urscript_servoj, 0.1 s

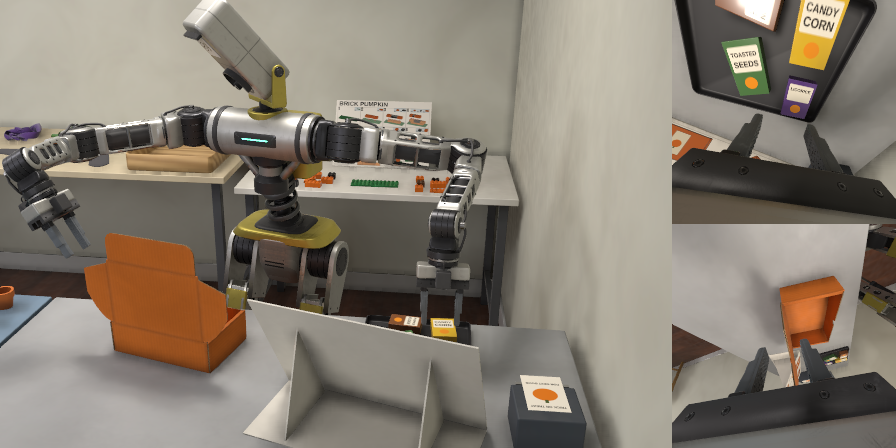R joints 85 44 -78 68 115 -84 -69, 543 -210 248, -2 55 -84, -100 -4 -1, 45. L joints 104 110 -118 107 77 -65 17, 290 543 105, 21 6 -98, -29 96 -1, 59. Torso joints 433. Base. Camera 1627 872 853, -86 -37 -36, -39 92 0
servoj([1.4875, 0.7765, -1.3642, 1.1882, 1.9985, -1.4725, -1.2130]) # right
rq_move(152) # right
servoj([1.8119, 1.9276, -2.0629, 1.8728, 1.3497, -1.1353, 0.3019]) # left
rq_move(119) # left
set_torso([0.433])
set_base([0.000, 0.000, 0.0000])

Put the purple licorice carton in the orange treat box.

servoj([1.4858, 0.7762, -1.3653, 1.1865, 1.9976, -1.4716, -1.2139]) # right
servoj([1.7823, 1.9051, -2.1367, 1.7867, 1.3610, -1.0239, 0.2613]) # left
